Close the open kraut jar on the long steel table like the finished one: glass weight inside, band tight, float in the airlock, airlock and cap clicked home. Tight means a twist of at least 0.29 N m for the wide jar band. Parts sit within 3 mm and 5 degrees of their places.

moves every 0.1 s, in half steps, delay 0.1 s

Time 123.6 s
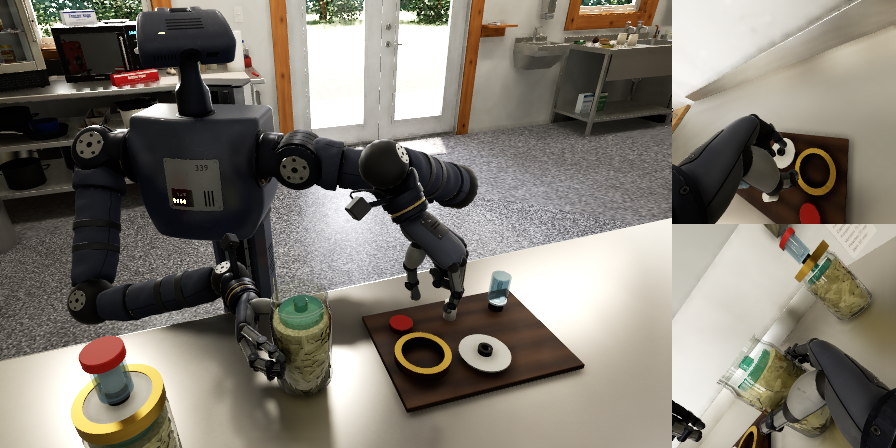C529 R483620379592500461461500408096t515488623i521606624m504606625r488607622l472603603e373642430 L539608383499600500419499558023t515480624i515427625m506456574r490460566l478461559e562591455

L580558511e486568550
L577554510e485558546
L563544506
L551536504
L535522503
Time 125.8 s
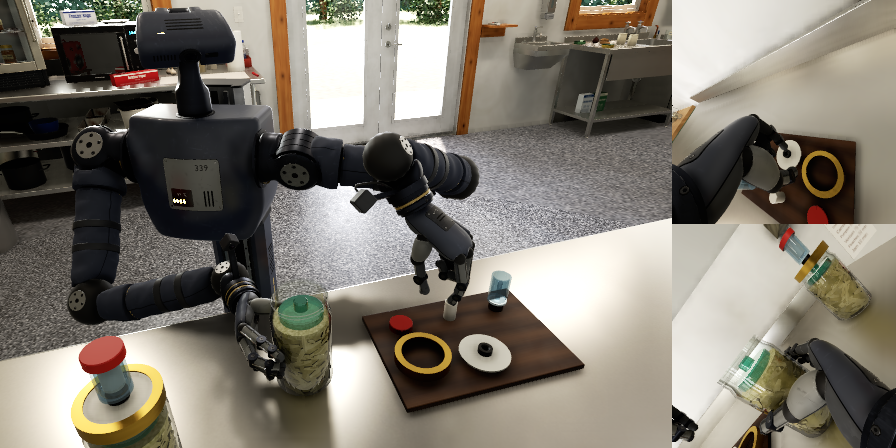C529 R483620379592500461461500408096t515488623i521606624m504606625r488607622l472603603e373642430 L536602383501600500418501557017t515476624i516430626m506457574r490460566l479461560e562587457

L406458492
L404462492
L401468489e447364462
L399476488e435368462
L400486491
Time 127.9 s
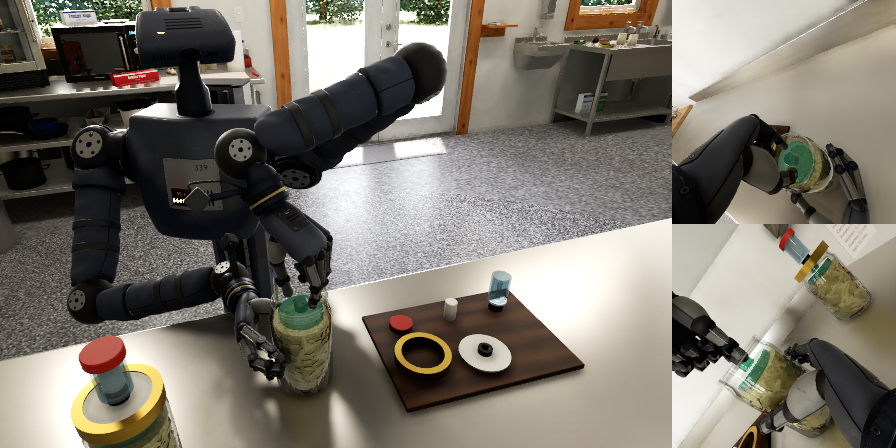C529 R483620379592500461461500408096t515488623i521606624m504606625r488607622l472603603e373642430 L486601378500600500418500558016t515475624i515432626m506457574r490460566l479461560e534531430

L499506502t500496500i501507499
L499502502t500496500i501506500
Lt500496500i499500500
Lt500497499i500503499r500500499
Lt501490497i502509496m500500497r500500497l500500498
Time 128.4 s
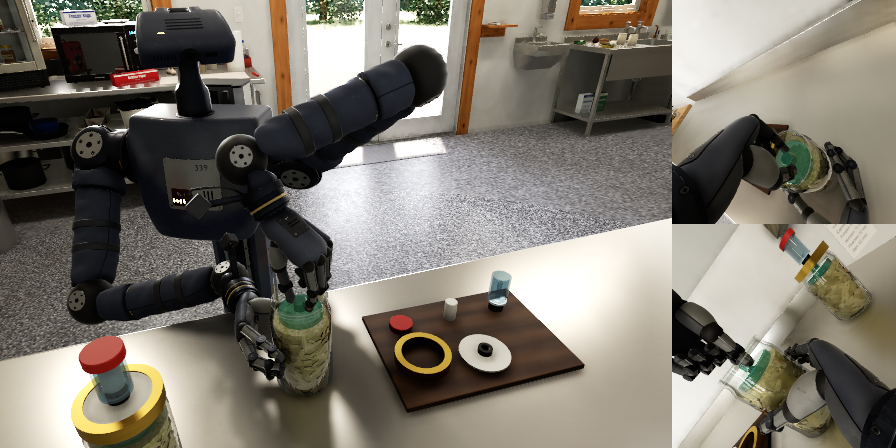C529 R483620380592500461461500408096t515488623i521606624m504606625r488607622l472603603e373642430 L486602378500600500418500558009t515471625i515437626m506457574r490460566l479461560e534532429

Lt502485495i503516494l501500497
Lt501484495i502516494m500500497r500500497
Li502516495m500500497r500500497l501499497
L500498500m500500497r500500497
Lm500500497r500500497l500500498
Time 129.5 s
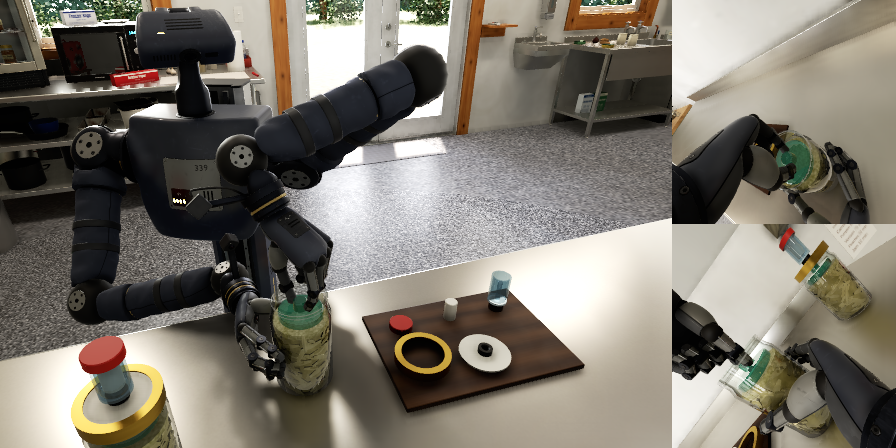C529 R483620379592500461461500408096t515488623i521606624m504606625r488607622l472603603e373642430 L486602378500600500418500558007t515470624i516439625m506456566r490459557l479459553e534532429

Lm500499498r499499499
L500500500
hold
Lr500498499l500499499
hold
Lt500492498i501508498r500499500
Lt500499500i500501500r500501500l500501501
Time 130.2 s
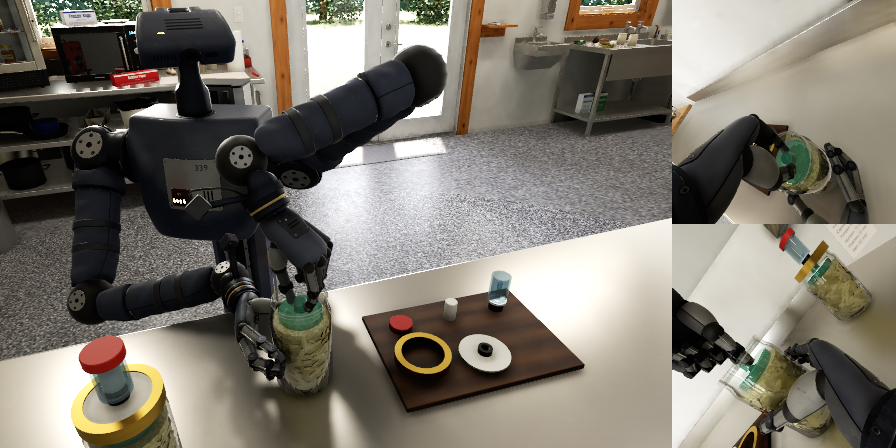C529 R483620379592500461461500408096t515488623i521606624m504606625r488607622l472603603e373642430 L486602378500600500418500558009t515471624i515438626m507455563r490457556l478458551e533532429

Lt500502500i500499500
Lt500503500i500497500r500501500
Lt500503500i500496500
Lt500503500
Lt500501500i500496500m500500502r500501502l501500501
Lt500501500m500503504r500501504l500500503
Lm500500506l501501503
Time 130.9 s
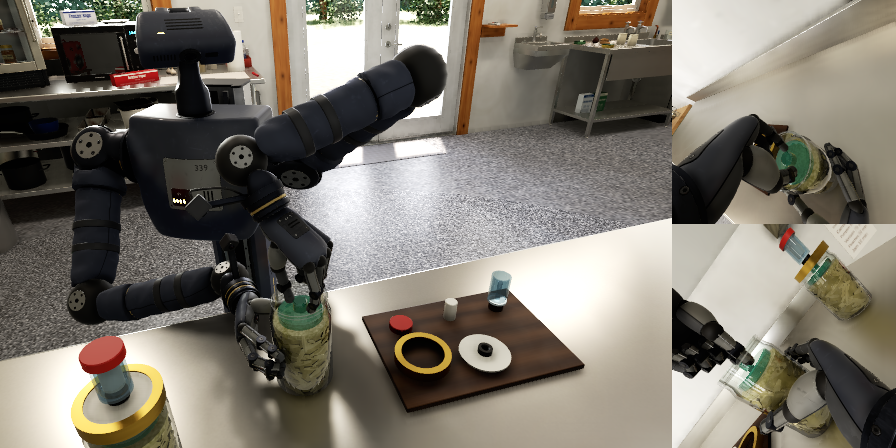C529 R483620379592500461461500408096t515488623i521606624m504606625r488607622l472603603e373642430 L486602378500600500418500558015t515475624i515433626m506455564r490459557l478459552e534532429

Lm500500506r500501506l501503504
L500494500m500499506l501502503
L500482500m500501503r500500504
L502464501t500505500i499493500m500500502r500500502l500500502
L510444503i499494500m500500502r500500502
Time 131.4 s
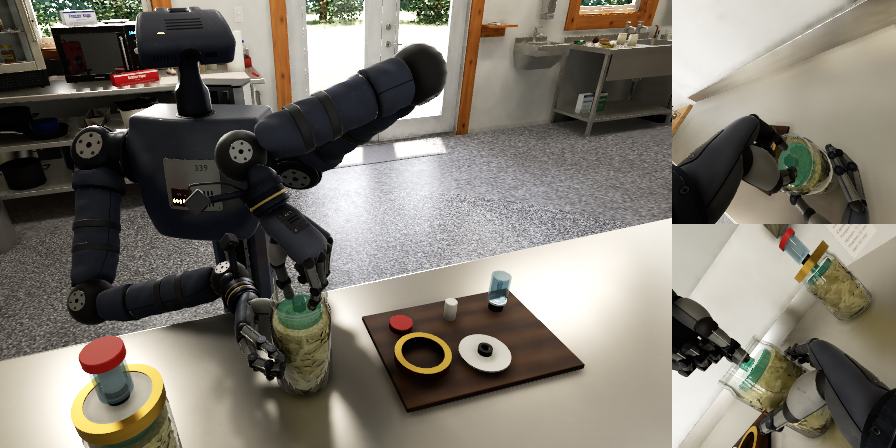C529 R483620379592500461461500408096t515488623i521606624m504606625r488607622l472603603e373642430 L486601378500600500418500558015t515475624i516432625m507456572r490460564l479461557e534531430

L532446504i499496500l500500502
L569468508e557534546
L594494509e574562549
L600512509e572576549
L597522511e567588547
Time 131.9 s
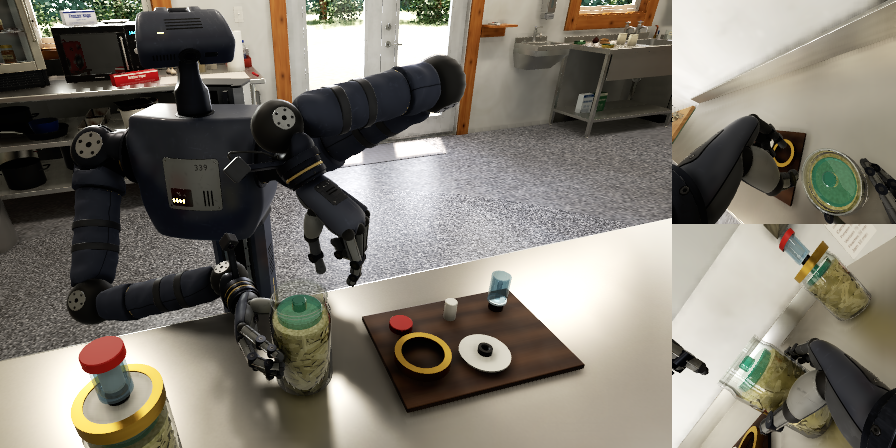C529 R483620380592500461461500408096t515488623i521606624m504606625r488607622l472603603e373642430 L502591380499600500418499558023t515480624i515426625m507457574r490460566l478461559e545537441

L591530511e561600545
L589536510e550614540
L590542508e539632534
L588548508
L584554508
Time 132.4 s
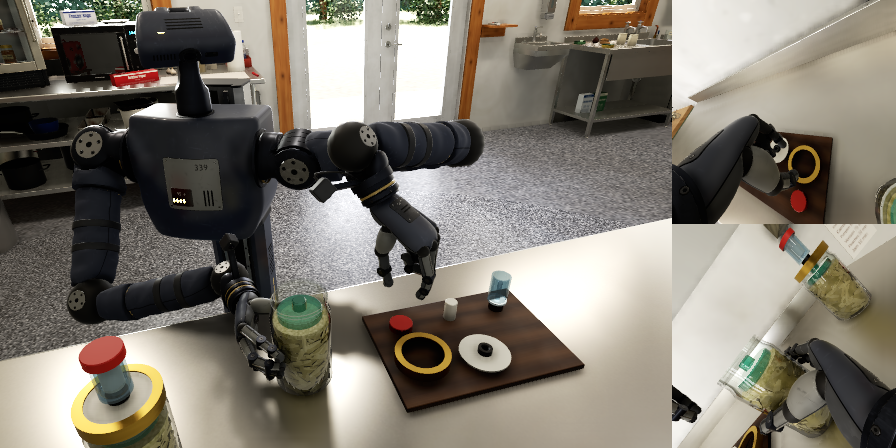C529 R483620380592500461461500408096t515488623i521606624m504606625r488607622l472603603e373642430 L528601382499600500418499558023t515480624i515426625m507457574r490460566l478461559e561568453

L580556507e494650525
L580558507e488614538
L579560509e485584546
L577556508
L571550508
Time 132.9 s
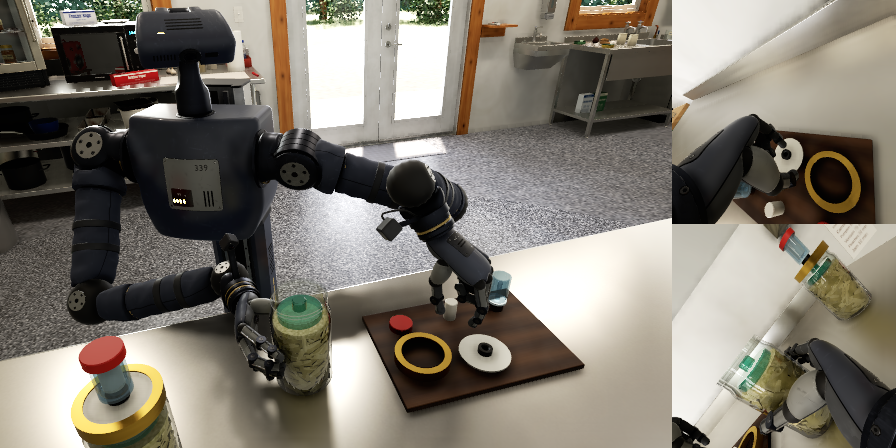C529 R483620379592500461461500408096t515488623i521606624m504606625r488607622l472603603e373642430 L550616384499600500418499558023t515480624i515426625m507457574r490460566l478461559e560604462

L559540507
L541528503
L525518502
L514508502
hold
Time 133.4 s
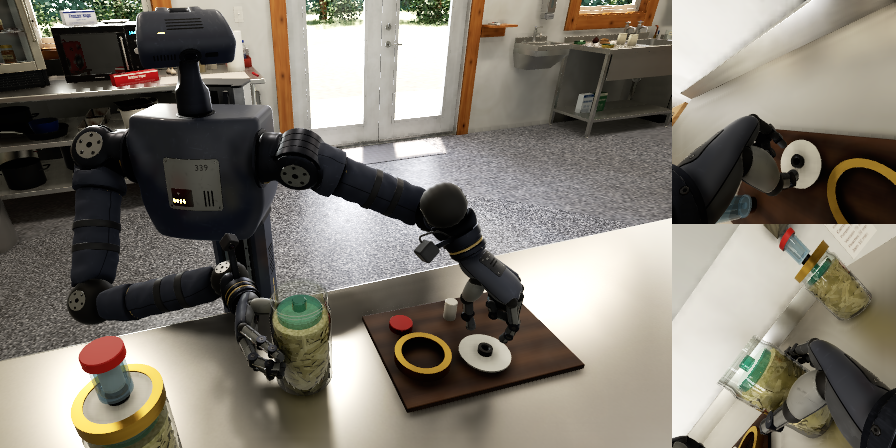C529 R483620379592500461461500408096t515488623i521606624m504606625r488607622l472603603e373642430 L562625385500600500418500558023t515480624i515426625m507457574r490460566l478461559e556614469

L500500500
hold
hold
L500510500
L500522500
L500532500
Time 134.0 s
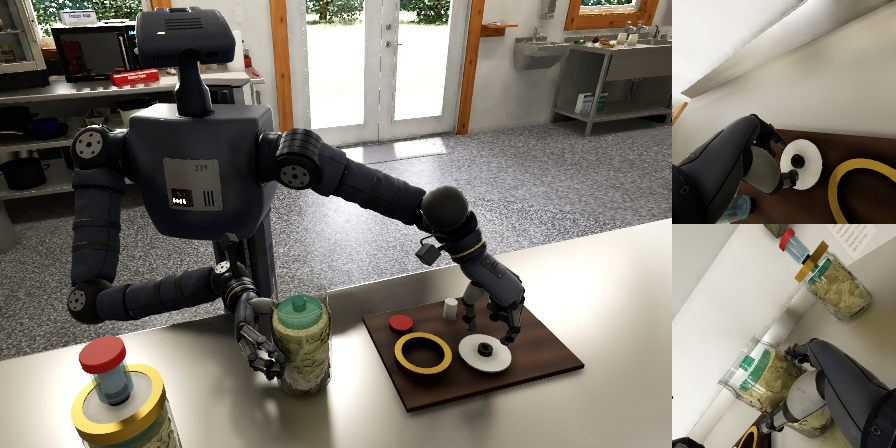C529 R483620379592500461461500408096t515488623i521606624m504606625r488607622l472603603e373642430 L562627385500600500418500557023t515480624i515426625m507457574r490460566l478461559e556615470

L500536500t500496500i500505500
L500528500t500495500i500506500e496506511
L500516500i500506500
Lt500496500i500506500
L497502501t500497500i500506500
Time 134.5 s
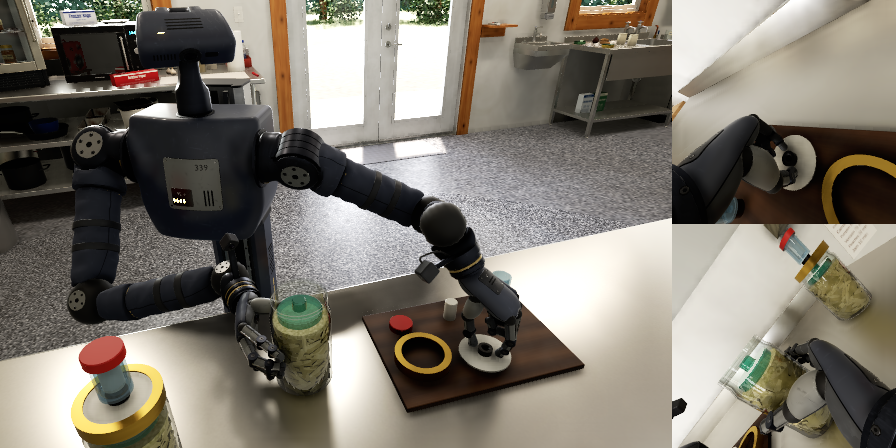C529 R483620380592500461461500408096t515488623i521606624m504606625r488607622l472603603e373642430 L563634385500600500418500557016t515475624i515431626m507457574r490460566l478461559e555618472

Lt500497500i501507500
Lt500496500i501507499
Lt500496500i501507499
Lt500498500i501505499
Lt501492498i502510497m500500498r500500499l501499499
Lt501485496i502516495m500500497r500500497l501499497
Lt502483495i503518494m500500497
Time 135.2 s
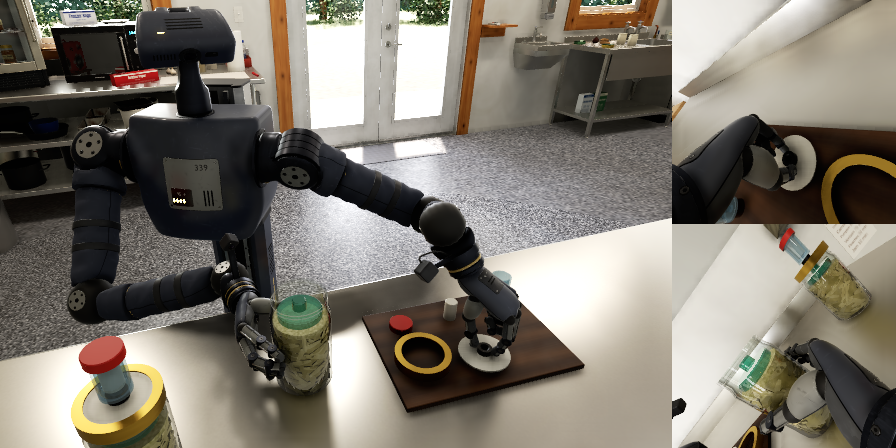C529 R483620380592500461461500408096t515488623i521606624m504606625r488607622l472603603e373642430 L562633385500600500418500557010t515472625i516437626m507457574r490460566l478461559e555618473

Lt502482495i503518494m500500497r500500497
Lm500500497r500500497l500500498
Lm500500497l500500498
Lm500500497r500500497l500499498
L500492500
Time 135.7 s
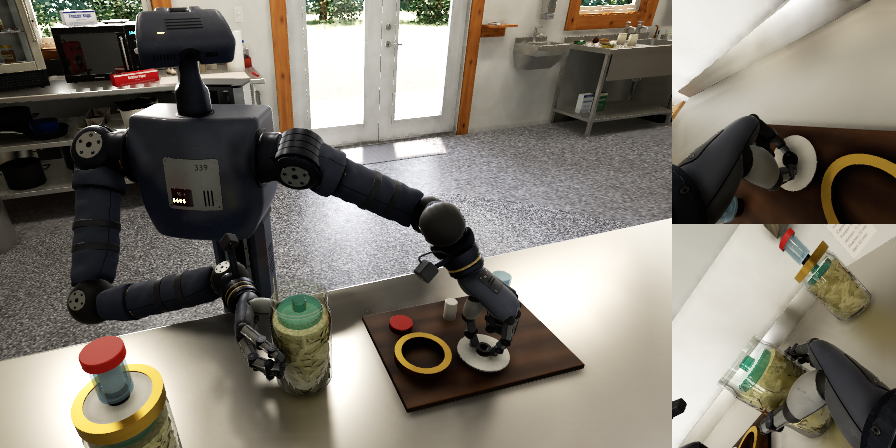C529 R483620380592500461461500408096t515488623i521606624m504606625r488607622l472603603e373642430 L562634385500600500418500557009t515472625i516439625m507456569r490460562l479460555e555618473

L498476499m500500497r500499497l500499498
L490450499500502500500
L480428498t502482494m500500497r500499498l500499498
L461420496500504500500
L445420495500504500500m500499498r499499498l500499499e523438463
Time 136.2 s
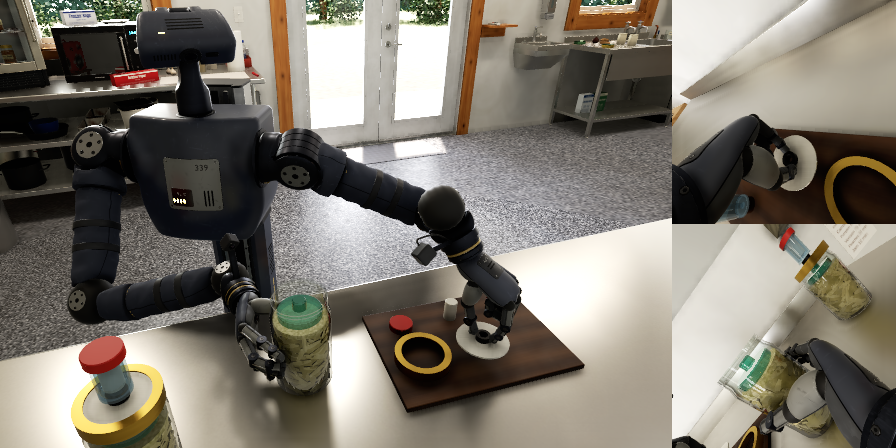C529 R483620379592500461461500408096t515488623i521606624m504606625r488607622l472603603e373642430 L560624385500600500419500558008t515471624i516439626m507456565r490459558l478459552e557614469

L435424493500506500500e525414468
L427430493500506500500e521406467
L420436493502506501500
L418440492502506501500
L415446491499506502500
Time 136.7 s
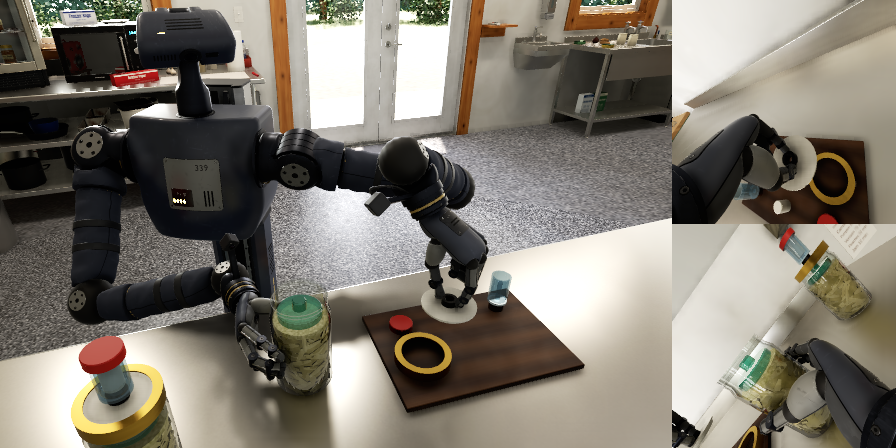C529 R483620380592500461461500408096t515488623i521606624m504606625r488607622l472603603e373642430 L542604383501600500422500562009t515471624i516439626m507455563r490458556l478458551e562592459

L412450492499506502500
L410456492499506502500
L406462491499506502500
L403472489499506502500
L403478489499506502500
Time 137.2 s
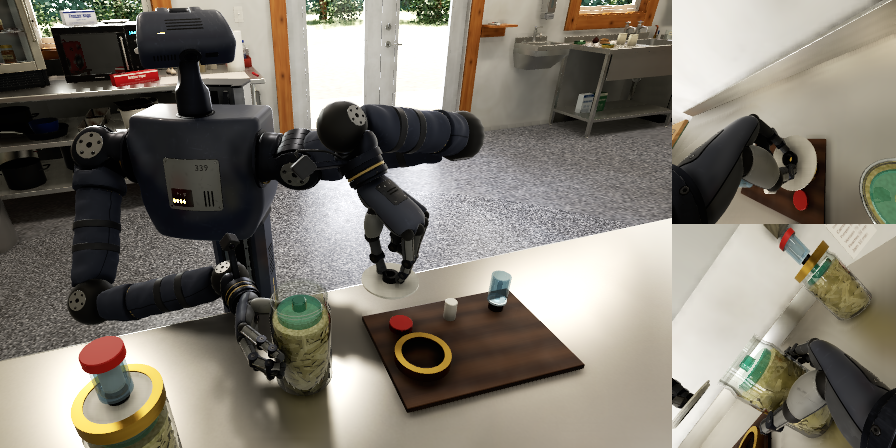C529 R483620380592500461461500408096t515488623i521606624m504606625r488607622l472603603e373642430 L517591381501600500425500566009t515471624i516439626m507455563r490458556l478458551e558560449

L403490489499506502500
L406500491499506502500
L421506491e451450457
L439510493501504503500
L459510495t503483495r500499500
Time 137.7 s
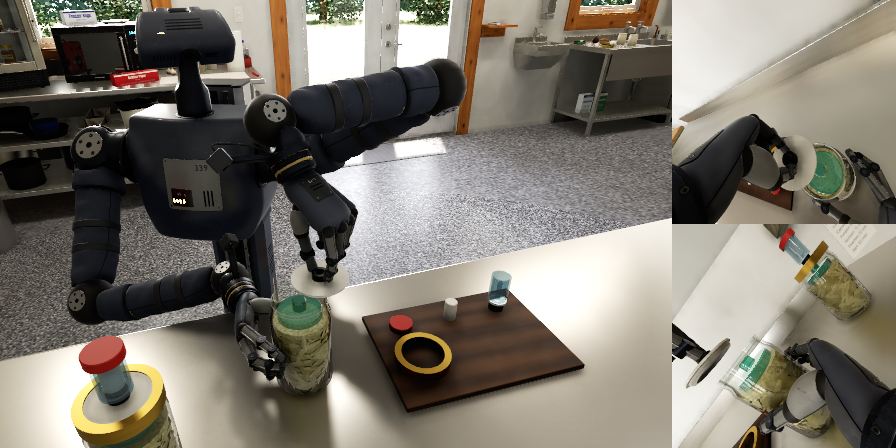C529 R483620379592500461461500408096t515488623i521606624m504606625r488607622l472603603e373642430 L492589379501600500428501570009t515471624i516439626m507455563r490458556l478458551e544537438

L476506496
L490502499
hold
hold
hold
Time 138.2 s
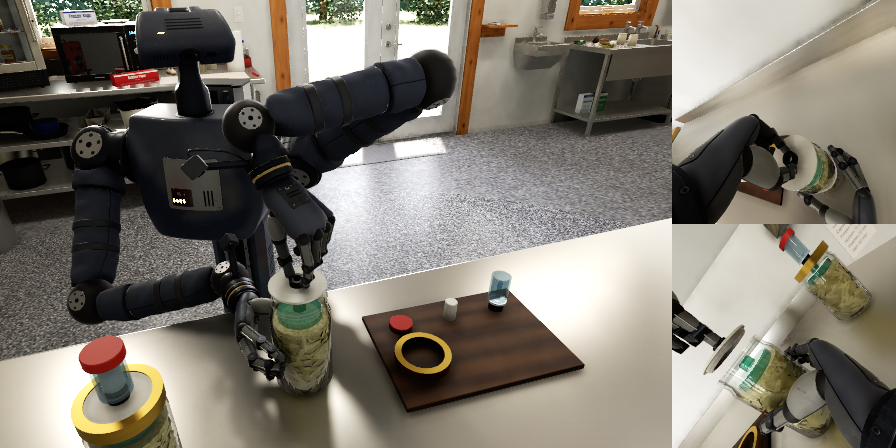C529 R483620379592500461461500408096t515488623i521606624m504606625r488607622l472603603e373642430 L486591378500600501429499571009t516471624i516439626m507455563r490458556l478458551e539534434

hold
L500506500
L501514503
L501520503
L500520500
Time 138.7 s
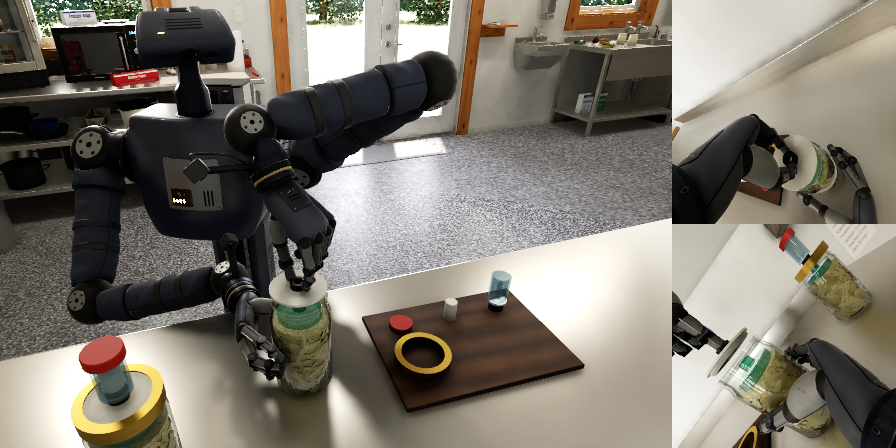C529 R483620379592500461461500408096t515488623i521606624m504606625r488607622l472603603e373642430 L486593378500600500429499571009t516471624i516439626m507455563r490457556l478458551e539535434

L500516500
L500508500
L500502500
hold
L500502500
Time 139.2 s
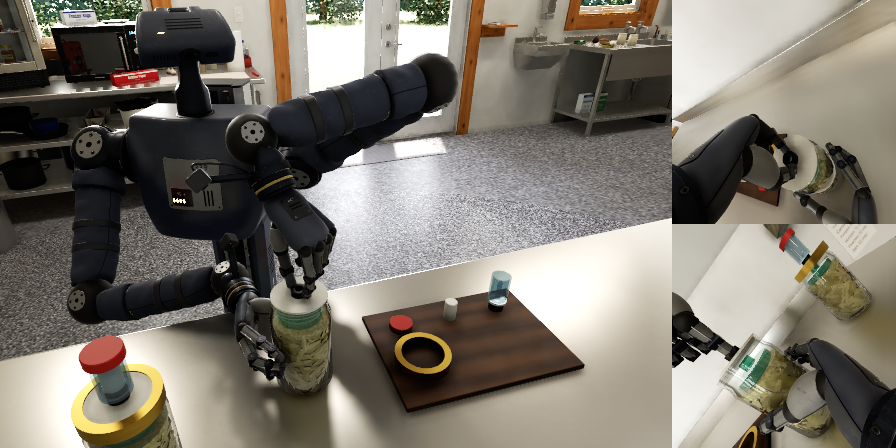C529 R483620380592500461461500408096t515488623i521606624m504606625r488607622l472603603e373642430 L486596378500600500429500571009t516471624i516439626m507455563r490457556l478458551e539535433

hold
Lt501487496i502513496
Lt500495499i500504499
Lt500501500i500499500
Lt500502500i500498500
L499502502500500500500t500503500i500497500
Lt500504500i500496500
Lt499505500i499491500m500501505r500501502l500502503
Lt499502500i499491500m500502507r500502506l500501503
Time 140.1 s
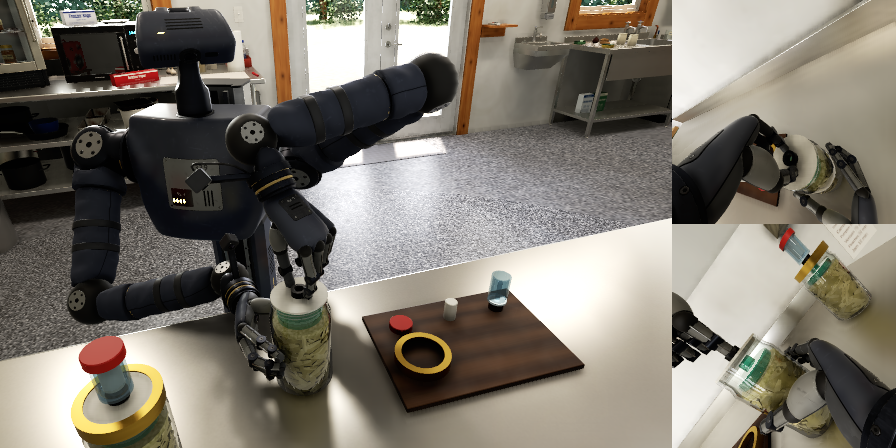C529 R483620380592500461461500408096t515488623i521606624m504606625r488607622l472603603e373642430 L486596378500600500429500571014t516475624i516436625m507455563r490457556l478458551e539535433

Li499491500m499501509r500500505l500501504
Li499494500r500501503
L501498498t500504500i499492500m500499504r500500502l501502504
L501488498t499512500i499484499r500500502
L505476504500498500500t500520500i500479499r500500502l501501503
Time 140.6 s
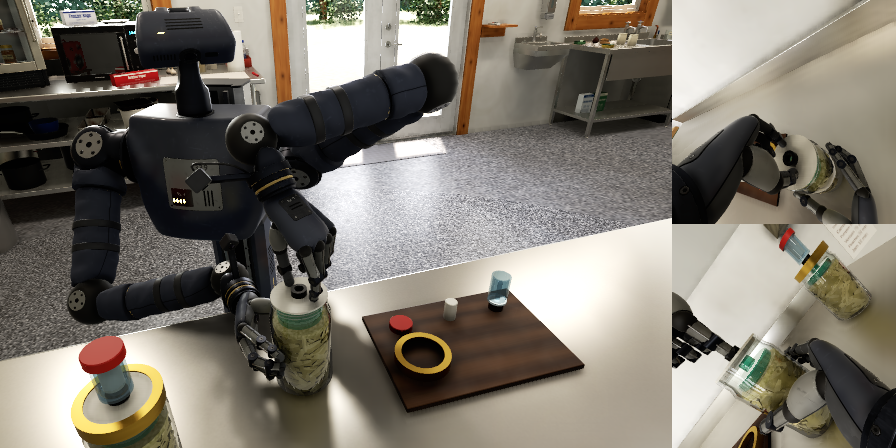C529 R483620379592500461461500408096t515488623i521606624m504606625r488607622l472603603e373642430 L486595378500600500429500571023t515479624i515423625m506456573r490459562l478460557e539535433

L531476521500492500500t500525500i501478500m500500501r500500502
L559488538500486500500t500525498i501483499r500500502e548538541
L583510544500480500500t500517498i501489498r500500502l500500501e557550552
L593530537500476500500i500495499e550544560
L589548525501474498500r500501501e539536555
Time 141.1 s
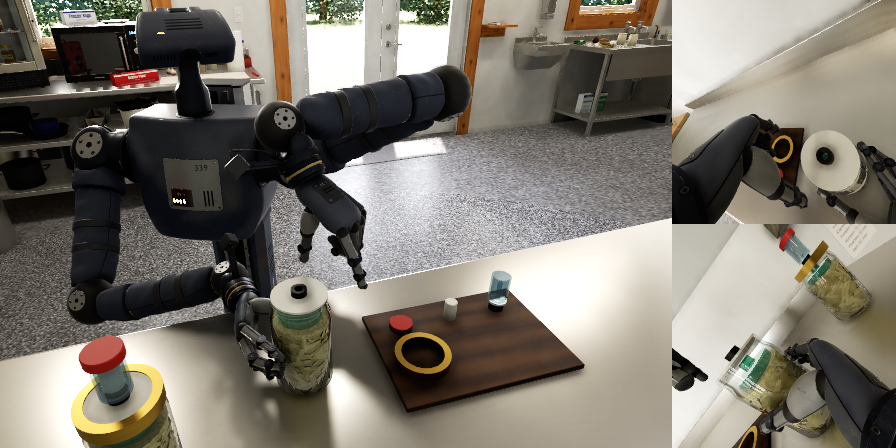C529 R483620380592500461461500408096t515488623i521606624m504606625r488607622l472603603e373642430 L501594386499600500421500561070t515511623i515396624m506456574r490459565l478461559e548542442

L582560514501472498500e528532543
L576570499501472498500e520530528
L573576490501472498500e512520514
L570578485501474498500e510522503
L564576483499476497500e510530495
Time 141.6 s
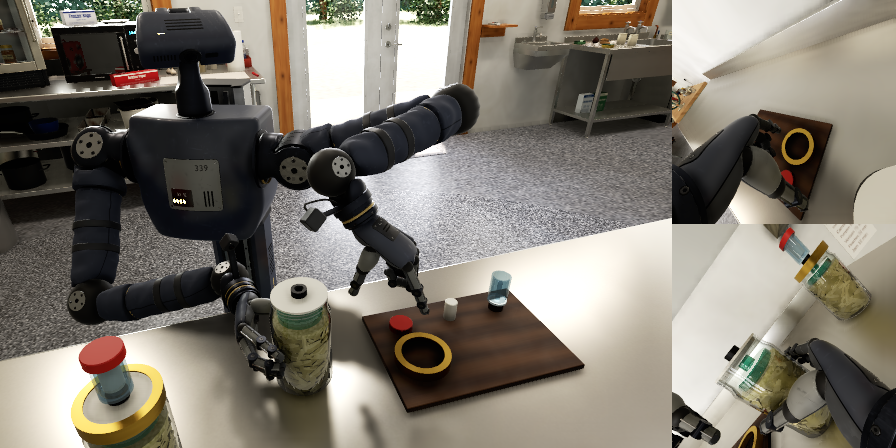C529 R483620379592500461461500408096t515488623i521606624m504606625r488607622l472603603e373642430 L522612387499600500408499539072t515512623i515394624m506456574r490460566l478461560e556551452

L553568486498480499500
L544554489500486500500
L532534493501492498500
L518520497
L507508498
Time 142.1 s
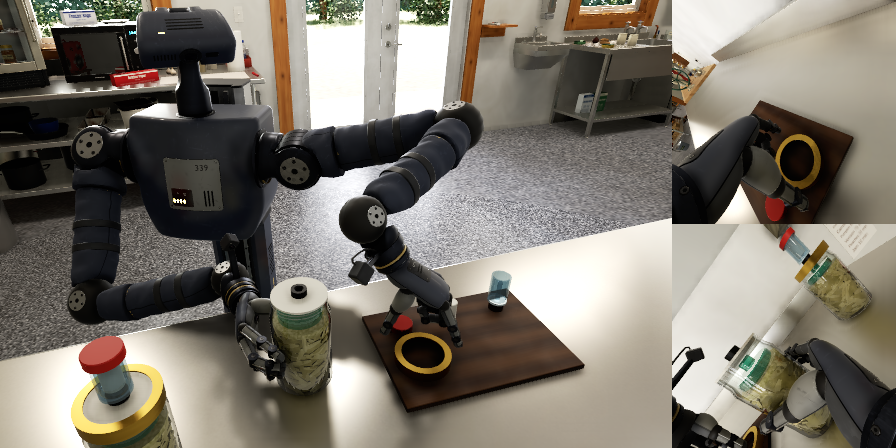C529 R483620379592500461461500408096t515488623i521606624m504606625r488607622l472603603e373642430 L534626383500600500404500526072t515512623i515394624m506456574r490460566l478461560e559559452

hold
L500500500500498500500
hold
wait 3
Li502500500m499500508
Li505500501m498493528
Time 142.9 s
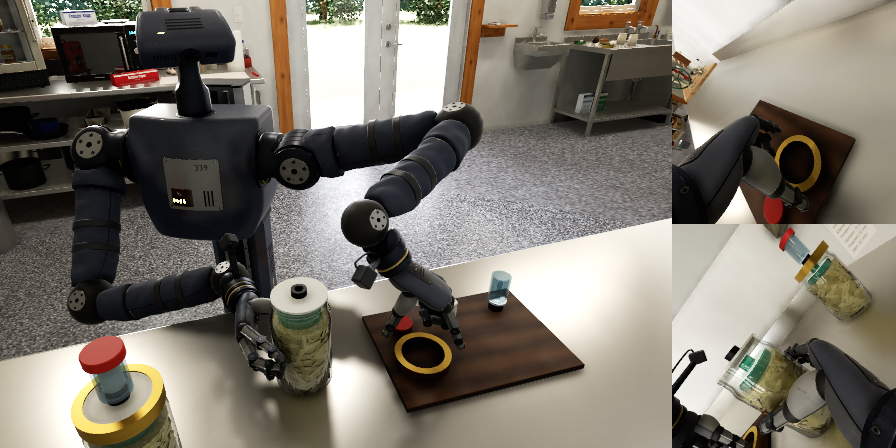C529 R483620379592500461461500408096t515488623i521606624m504606625r488607622l472603603e373642430 L535627383500600500403500526072t515512623i515394624m506456574r490460566l478461560e559560451

Li507500501m499467546
Li506500500m500443541
Li504500500m500450522
Lm502466505
Lm501486500
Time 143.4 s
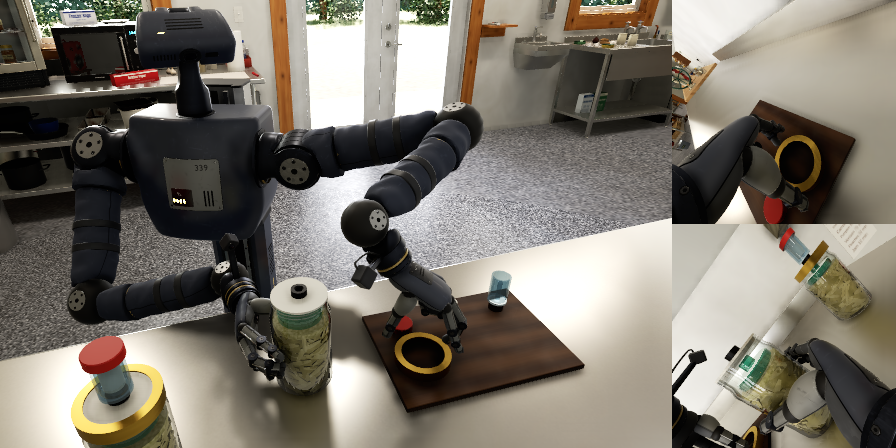C529 R483620379592500461461500408096t515488623i521606624m504606625r488607622l472603603e373642430 L535627383500600500403500526095t515513623i523397625m505408625r490460566l478461560e559560451

hold
hold
hold
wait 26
L500510500
L502522501
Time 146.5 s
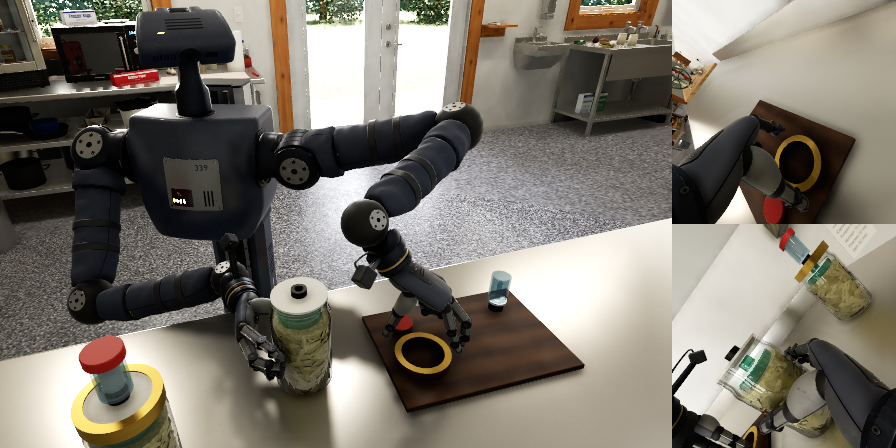C529 R483620379592500461461500408096t515488623i521606624m504606625r488607622l472603603e373642430 L535627383500600500403500526096t515513623i523397625m506394625r490460566l478461560e559560451

L502532501
L500536500t500491502i500503500m500504500
L500528500t500490502i500503500m500505500
L500516500t500491501i500502500
Lt500499501i500495499m500505500
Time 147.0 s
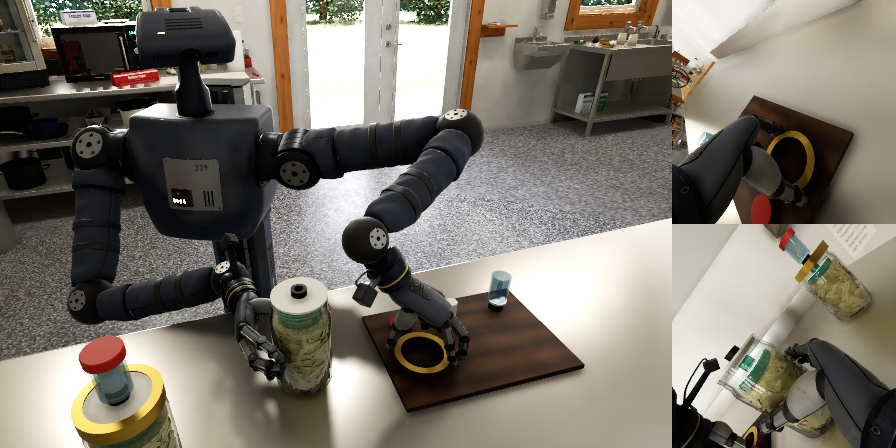C529 R483620379592500461461500408096t515488623i521606624m504606625r488607622l472603603e373642430 L535635383500600500403500526093t515508624i523401626m506398625r490460566l478461560e559562450

L499506502m500505500
L500506500m500505500
Lt500497501m501500500
Lt500486502i500504501m500505500r500500499l501500499
Lt501474503i500509502m500510500r500500497l501500497
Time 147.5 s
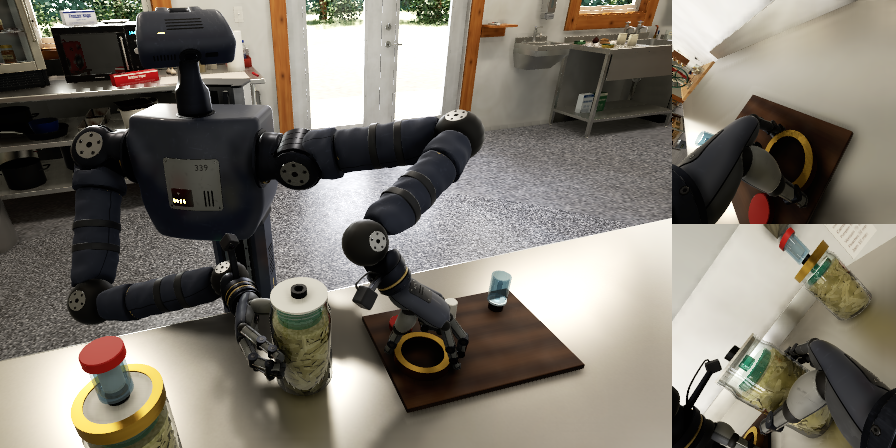C529 R483620379592500461461500408096t515488623i521606624m504606625r488607622l472603603e373642430 L535636383500600500403500526094t515509624i523398625m506401625r490460566l478461560e559563449

Lt501467502i500514503m500516500
Lr500500497
Lm500516500r500500497l501499497
hold
L500500500r500500497
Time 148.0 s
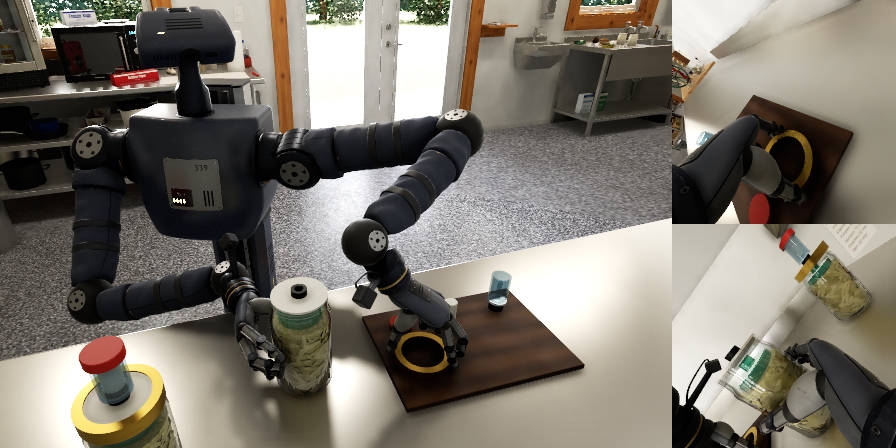C529 R483620380592500461461500408096t515488623i521606624m504606625r488607622l472603603e373642430 L535635383500600500403500526089t515505625i524400626m506403626r490460562l479460556e559563449

L500490500r500499497l500500498
L497472501
L493444502500498500500i498512502m500515499r500499497l500500498
L487420502500496500500
L476408503500494500500
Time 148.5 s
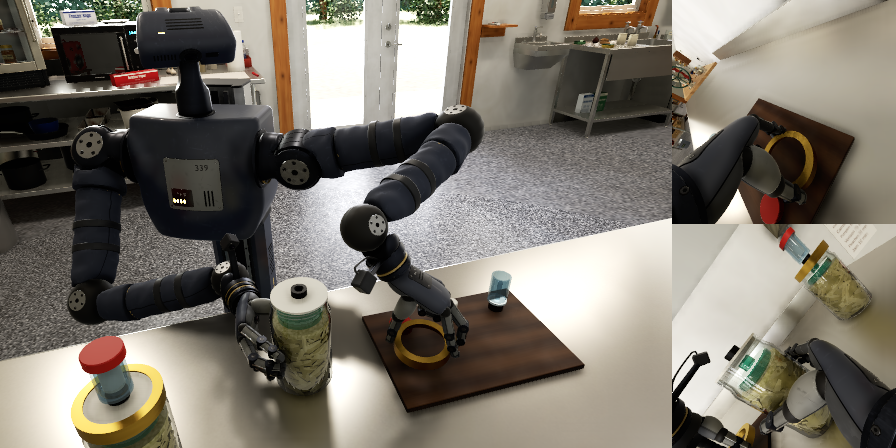C529 R483620379592500461461500408096t515488623i521606624m504606625r488607622l472603603e373642430 L534627383500600500403500525089t515506625i524401626m506403626r490459558l479460553e559561451

L466404501500494500500t502468501r500499499l500499499
L453406502500494500500e464418488
L445410501500492500500e445394488
L435416500502492501500r499499499l500499499e436400483
L425422497502492501500
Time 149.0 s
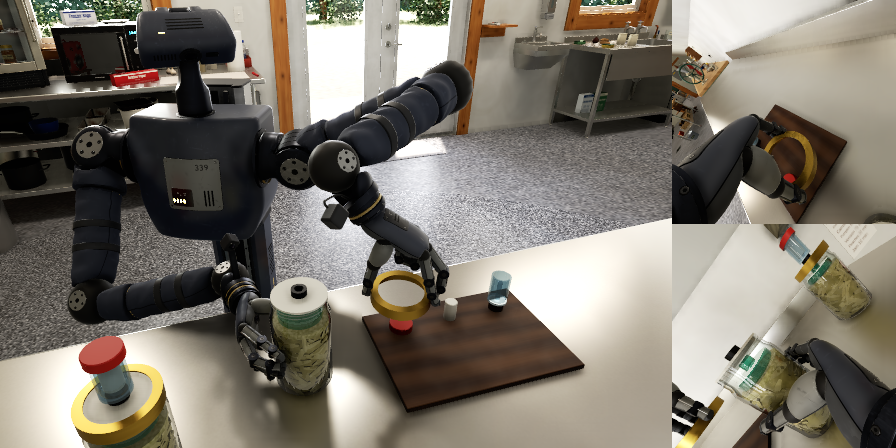C529 R483620379592500461461500408096t515488623i521606624m504606625r488607622l472603603e373642430 L523601384500600500402500518088t515505624i524401626m506403626r490458557l478459551e550541449

L418434492500492500500
L411448488500492500500
L406466484499494502500e432458450
L406484480499494502500e433470447
L420502480e441484447
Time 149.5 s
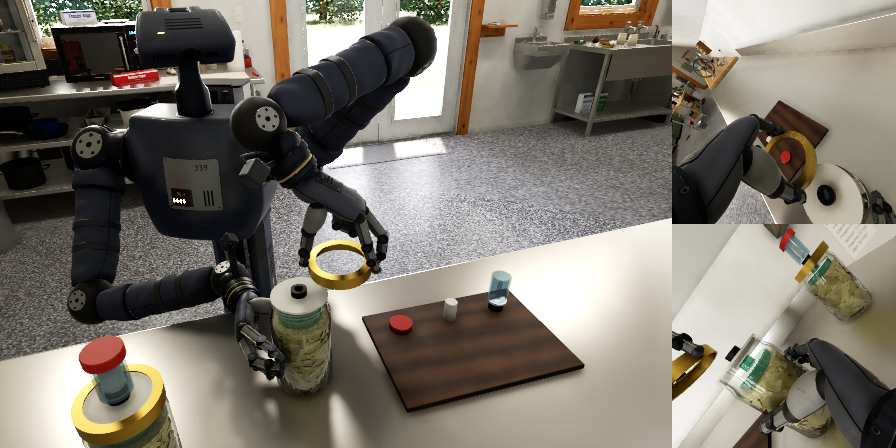C529 R483620380592500461461500408096t515488623i521606624m504606625r488607622l472603603e373642430 L498587381500600500401500511088t515505624i524401626m506403626r490458556l478458551e531522440

L439514482502496501500e457496452
L460514487e474506464
L477510493e490510478
L490506497e501506490
L498502499497500501500
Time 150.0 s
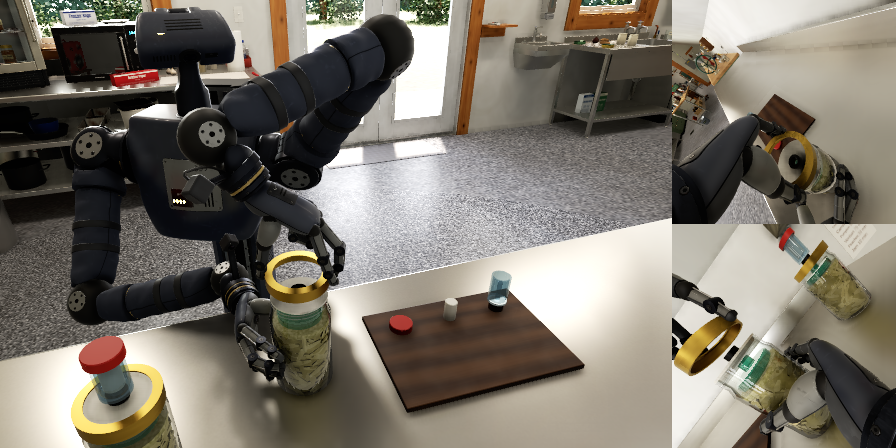C529 R483620379592500461461500408096t515488623i521606624m504606625r488607622l472603603e373642430 L485590378500600501400500509088t515505624i524401626m506403626r490458556l478458551e520521429

hold
hold
L501508503498500499500
L503516503494500500500
L503524503492500499500
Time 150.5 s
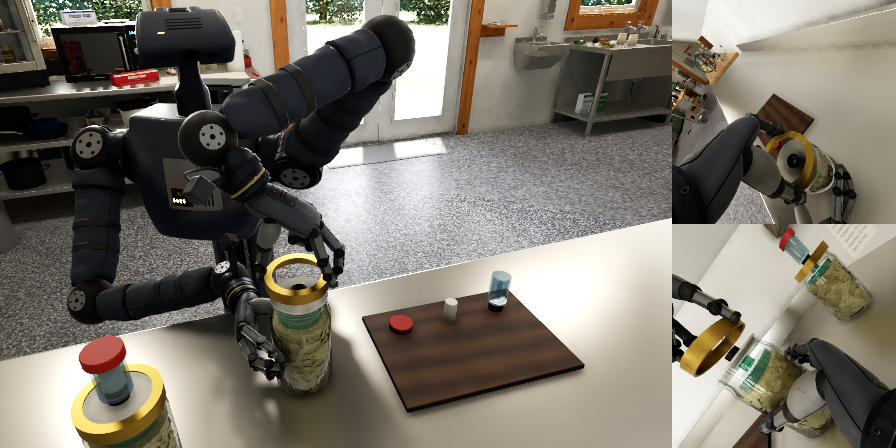C529 R483620379592500461461500408096t515488623i521606624m504606625r488607622l472603603e373642430 L486591378500600499400500509088t515505624i524401626m506403626r490458556l478458551e520521428

L501530503492500499500t500469501i498511502m501515499r500499500e510516489
L499528502492500499500e514522483
L499524502494500500500e513520487
L499516502496500499500e505512491
L499508502498504499500
